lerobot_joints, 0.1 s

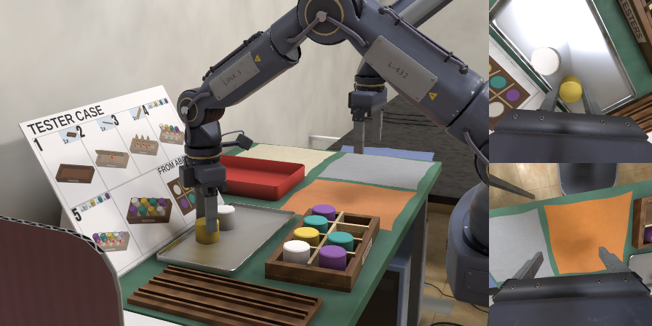R joints -10 23 1 111 -26 52 28, 412 -170 129, 0 0 -100, 0 100 0, 110. L joints -6 54 -13 70 -11 57 57, 594 225 44, -1 0 -100, -80 59 0, 45. Torso joints 494. Base. Camera -7 1102 472, 48 -83 -28, -87 -50 -2
{"right_j1.pos": -10.1, "right_j2.pos": 23.4, "right_j3.pos": 0.9, "right_j4.pos": 111.3, "right_j5.pos": -25.7, "right_j6.pos": 52.1, "right_j7.pos": 28.1, "right_grip.pos": 100, "left_j1.pos": -5.8, "left_j2.pos": 54.2, "left_j3.pos": -13.4, "left_j4.pos": 69.7, "left_j5.pos": -10.9, "left_j6.pos": 56.8, "left_j7.pos": 57.4, "left_grip.pos": 41, "t1.pos": 493.9, "forward.pos": 0.0, "left.pos": 0.0, "turn_left.pos": 0.0}

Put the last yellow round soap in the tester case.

{"right_j1.pos": -10.1, "right_j2.pos": 23.4, "right_j3.pos": 0.9, "right_j4.pos": 111.4, "right_j5.pos": -25.7, "right_j6.pos": 52.1, "right_j7.pos": 28.1, "right_grip.pos": 100, "left_j1.pos": -6.1, "left_j2.pos": 53.4, "left_j3.pos": -13.4, "left_j4.pos": 69.7, "left_j5.pos": -10.9, "left_j6.pos": 57.7, "left_j7.pos": 57.4, "left_grip.pos": 35, "t1.pos": 494.0, "forward.pos": 0.2, "left.pos": -0.1, "turn_left.pos": 0.0}
